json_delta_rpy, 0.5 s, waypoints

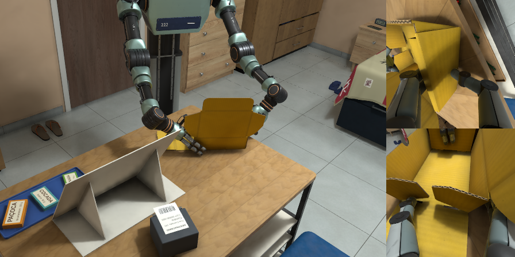R 624 -88 24, 2 79 -61, 100 -2 2, 126, tips 0 -76 145, 12 75 146, -12 75 146. L 635 136 28, 4 -64 -77, 25 75 -61, 16, tips 0 8 138, 12 -25 148, -12 -25 147. Base. Camera 1807 -627 955, -76 34 -56, 36 93 7

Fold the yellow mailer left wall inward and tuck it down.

{"right": {"position": {"x": 2.2, "y": 0.3, "z": -1.1}, "rotation": {"roll": 0.0, "pitch": 0.2, "yaw": 0.0}, "thumb": {"thumb_x": 0.0, "thumb_y": -0.4, "thumb_z": -0.1}, "index": {"index_x": 0.0, "index_y": 0.6, "index_z": -0.5}, "middle": {"middle_x": 0.0, "middle_y": -0.1, "middle_z": 0.1}}, "left": {"position": {"x": -3.8, "y": -1.8, "z": -23.9}, "rotation": {"roll": 0.1, "pitch": 0.9, "yaw": 0.1}, "grip": 0.01, "thumb": {"thumb_x": 0.0, "thumb_y": -16.0, "thumb_z": -6.6}, "index": {"index_x": 0.0, "index_y": 31.0, "index_z": -13.0}, "middle": {"middle_x": 0.0, "middle_y": 30.1, "middle_z": -12.1}}, "base": {"forward": 0.3, "left": 0.0, "turn_left": 0.0}}
